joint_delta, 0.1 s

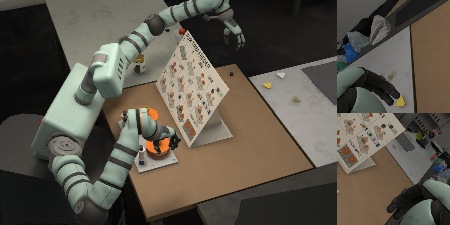R joints 107 81 -29 116 142 -110 60, 496 -175 238, 0 1 -100, 72 70 0, 32, tips 13 17 105, 18 61 105, 3 61 105. L joints 101 95 -47 62 139 -101 5, 628 497 193, -1 -2 -100, -91 42 0, 38, tips 12 -14 104, 18 -64 105, 3 -64 105. Torso joints 45. Base. Camera 749 -1259 1428, -16 71 -68, 98 22 0

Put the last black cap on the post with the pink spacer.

R500500500500500500500501t500499500i500501500 L429498507461499555402501t500500500m500501500 B500500500
